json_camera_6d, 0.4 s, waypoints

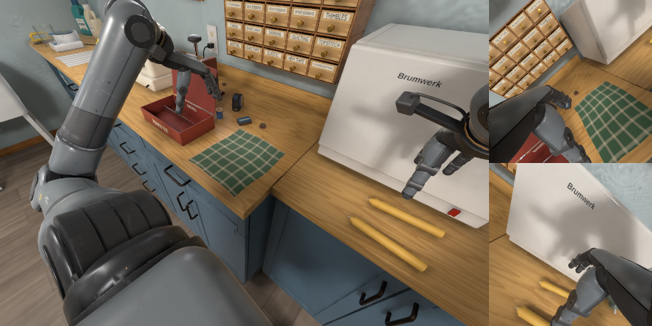R 323 22 357, 1 71 71, 73 -48 48, 92, tips 17 -8 123, 28 100 125, 6 102 125, -17 101 121. L -122 -164 520, 0 71 70, -74 47 -48, 96, tips 17 13 122, 29 -106 123, 6 -107 125, -18 -107 121. Base. Head 48 45. Camera 1329, 0 -71 -70
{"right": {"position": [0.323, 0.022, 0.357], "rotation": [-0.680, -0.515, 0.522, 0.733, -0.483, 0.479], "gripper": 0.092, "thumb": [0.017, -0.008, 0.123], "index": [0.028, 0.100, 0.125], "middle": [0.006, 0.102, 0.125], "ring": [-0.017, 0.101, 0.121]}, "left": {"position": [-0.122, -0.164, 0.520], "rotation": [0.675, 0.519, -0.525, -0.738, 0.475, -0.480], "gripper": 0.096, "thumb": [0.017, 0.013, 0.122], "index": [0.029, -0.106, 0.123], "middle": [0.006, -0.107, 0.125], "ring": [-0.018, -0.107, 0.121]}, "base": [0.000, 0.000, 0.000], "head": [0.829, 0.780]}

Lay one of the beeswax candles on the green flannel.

{"right": {"position": [0.336, 0.038, 0.374], "rotation": [-0.702, -0.505, 0.501, 0.711, -0.532, 0.460], "gripper": 0.058, "thumb": [0.017, 0.011, 0.124], "index": [0.027, 0.082, 0.125], "middle": [0.006, 0.082, 0.125], "ring": [-0.016, 0.082, 0.121]}, "left": {"position": [-0.122, -0.164, 0.519], "rotation": [0.675, 0.519, -0.524, -0.738, 0.475, -0.480], "gripper": 0.096, "thumb": [0.017, 0.013, 0.122], "index": [0.029, -0.106, 0.123], "middle": [0.006, -0.107, 0.125], "ring": [-0.018, -0.107, 0.121]}, "base": [0.000, 0.000, 0.000], "head": [0.829, 0.780]}
